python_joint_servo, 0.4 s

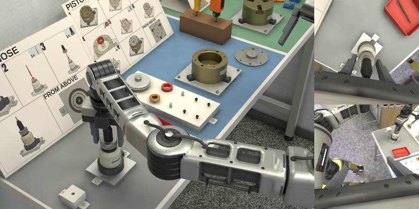R joints 77 47 -28 130 -61 86 -2, 276 -78 1197, 3 74 -67, 100 2 6, 110. L joints 89 32 -87 52 -92 92 -39, 590 286 960, 0 0 -100, -85 -52 0, 55. Torso joints 408. Camera -112 851 1815, 53 -56 -64, -73 -68 -1
right.servo_j([1.336, 0.813, -0.492, 2.277, -1.061, 1.508, -0.033])
right.gripper.move(0.110)
left.servo_j([1.561, 0.563, -1.520, 0.907, -1.604, 1.603, -0.680])
left.gripper.move(0.055)
torso.move(0.408)

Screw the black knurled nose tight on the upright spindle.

left.servo_j([1.555, 0.563, -1.505, 0.908, -1.615, 1.607, 0.301])
